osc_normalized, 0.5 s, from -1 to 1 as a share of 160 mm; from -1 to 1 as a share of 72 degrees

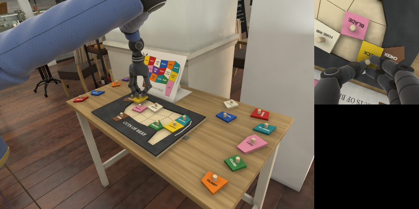R 515 -692 60, -2 5 -100, 50 87 3, 2, tips 0 -12 176, 15 16 178, -15 8 177. Base. Camera -459 -751 529, 87 -2 -49, -8 -99 -10

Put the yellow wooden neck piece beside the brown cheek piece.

[0.000, -0.004, -0.076, 0.011, -0.003, 0.004, 1.00, 0.000, 0.000, 0.000, 0.000, 0.000, 0.000, 0.000, 0.000, 0.000, 0.000, 0.000, 0.000]
